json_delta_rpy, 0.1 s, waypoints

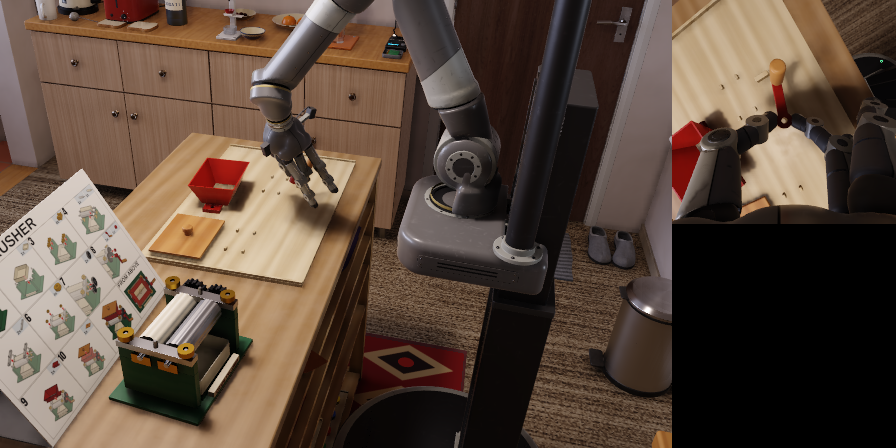R 471 -166 101, -7 -38 -92, -85 51 -14, 14, tips 0 -20 174, 30 106 171, 0 18 177, -30 98 175. Base. Camera 37 1229 877, 19 -82 -53, -97 -25 4

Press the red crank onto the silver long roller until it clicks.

{"arm": {"position": {"x": -0.3, "y": 41.2, "z": 10.0}, "rotation": {"roll": 6.4, "pitch": -7.4, "yaw": -28.9}, "grip": 0.00, "thumb": {"thumb_x": 0.0, "thumb_y": 23.4, "thumb_z": -10.7}, "index": {"index_x": 0.0, "index_y": 2.1, "index_z": -1.0}, "middle": {"middle_x": 0.0, "middle_y": -38.1, "middle_z": -21.0}, "ring": {"ring_x": 0.0, "ring_y": -0.1, "ring_z": 0.1}}}
